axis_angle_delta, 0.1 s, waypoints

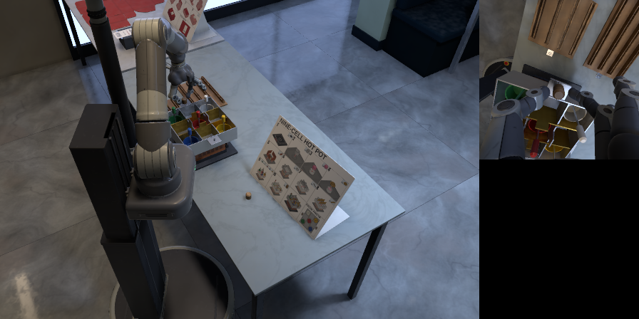R 66 616 989, 2 4 -100, 63 78 4, 34, tips 0 -30 175, 30 105 172, 0 28 178, -30 106 171. Base. Camera 334 -921 2199, -1 69 -73, 100 1 0

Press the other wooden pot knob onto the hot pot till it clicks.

position: 0.0 -0.1 -0.1; rotation: -0.33 -0.25 0.91 0.8; gripper: 4.0; thumb: 0.0 -0.3 0.1; index: 0.0 1.5 -1.0; middle: 0.0 0.2 0.0; ring: 0.0 1.3 -1.0
base: 0.0 0.0 0.0
